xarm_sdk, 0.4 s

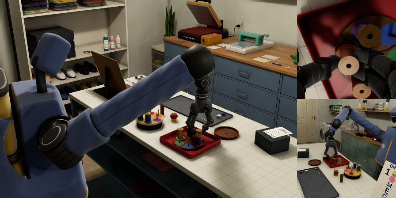R 772 -46 58, -3 -1 -100, -100 6 3, 19, tips 0 -21 175, 15 21 178, -15 19 177. Camera -105 -1404 899, 38 84 -38, 91 -41 -2
arm.set_servo_cartesian([772.5, -45.9, 57.7, 178.4, -0.4, -93.6])
arm.set_gripper_position(105)
arm.move_thumb(0.0, -21.4, 175.3)
arm.move_index(15.2, 21.0, 177.5)
arm.move_middle(-15.2, 19.0, 176.9)

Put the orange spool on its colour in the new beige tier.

arm.set_servo_cartesian([773.1, -45.6, 74.2, 178.3, -0.5, -93.6])
arm.set_gripper_position(24)
arm.move_thumb(0.0, -14.4, 173.3)
arm.move_index(15.2, 13.0, 175.5)
arm.move_middle(-15.2, 14.0, 175.9)
